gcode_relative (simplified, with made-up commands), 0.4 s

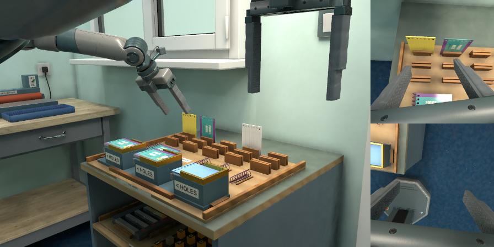R 529 -233 290, 0 0 -100, 0 -100 0, 128. L 795 347 146, 60 -2 -80, 14 -98 13, 86. Base. Camera 42 -500 360, 67 71 -23, 72 -69 -3

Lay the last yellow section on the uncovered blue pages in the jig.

T1 G91 G1 X0.1 Y0.3 Z0.0
T2 G91 G1 X26.0 Y12.1 Z-16.8 A2.8 B-2.6 C-2.9 S85.5
